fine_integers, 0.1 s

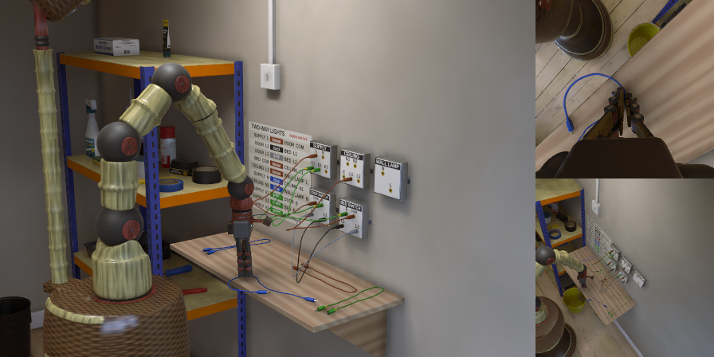R 459 -108 24, 4 -2 -100, 87 49 3, 3. Base. Camera -1266 -1382 854, 80 55 -24, 57 -82 0
45912,-10846,2380,15559,26737,14,259,0,0,0

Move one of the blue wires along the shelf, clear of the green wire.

47952,-10838,2529,14312,26419,115,50,-4,1,0
